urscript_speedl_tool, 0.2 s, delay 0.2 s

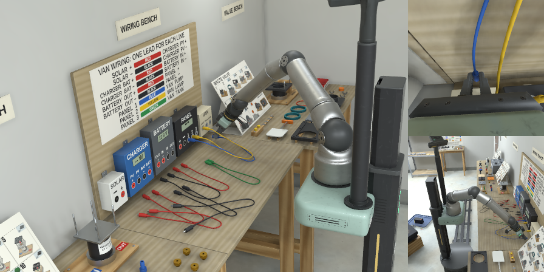R -8 909 2134, -52 82 26, -44 1 -90, 14. Base. Camera 951, -3 39 92, 100 8 0

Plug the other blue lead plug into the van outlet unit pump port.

speedl(in_tool([-0.100, -0.085, -0.018, 0.00, -0.03, 0.04]), a=5)
rq_move(255)
set_base([0.000, 0.000, 0.00])
